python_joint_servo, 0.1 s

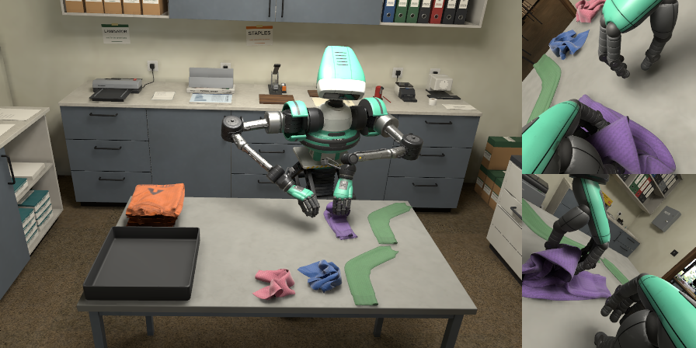R joints 99 90 -110 119 121 -18 -47, 476 -249 54, 27 26 -93, 66 65 38, 20, tips 15 29 124, 21 65 125, 4 65 125, -12 65 121, -28 68 110. L joints 89 13 -90 98 57 -72 56, 455 -120 47, -12 7 -99, -83 53 14, 25, tips 15 -27 124, 21 -67 126, 4 -67 125, -13 -68 122, -28 -70 109. Torso joints 216. Base. Camera 1974 -877 1012, -87 23 -44, 25 97 3
right.servo_j([1.726, 1.570, -1.928, 2.082, 2.105, -0.308, -0.817])
right.gripper.move(0.020)
right.move_thumb(0.015, 0.029, 0.124)
right.move_index(0.021, 0.065, 0.125)
right.move_middle(0.004, 0.065, 0.125)
right.move_ring(-0.012, 0.065, 0.121)
right.move_little(-0.028, 0.068, 0.110)
left.servo_j([1.559, 0.229, -1.565, 1.714, 0.989, -1.261, 0.985])
left.gripper.move(0.025)
left.move_thumb(0.015, -0.027, 0.124)
left.move_index(0.021, -0.067, 0.126)
left.move_middle(0.004, -0.067, 0.125)
left.move_ring(-0.013, -0.068, 0.122)
left.move_little(-0.028, -0.070, 0.109)
torso.move(0.216)
base.move(0.000, 0.000, 0.000)

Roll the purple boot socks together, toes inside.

right.gripper.move(0.021)
right.move_thumb(0.015, 0.030, 0.124)
right.move_index(0.021, 0.065, 0.126)
right.move_ring(-0.012, 0.066, 0.121)
right.move_little(-0.028, 0.067, 0.109)
left.servo_j([1.556, 0.236, -1.569, 1.726, 0.954, -1.243, 1.000])
left.gripper.move(0.032)
left.move_thumb(0.015, -0.024, 0.124)
left.move_index(0.021, -0.069, 0.126)
left.move_middle(0.004, -0.069, 0.125)
left.move_ring(-0.013, -0.070, 0.122)
left.move_little(-0.028, -0.073, 0.109)
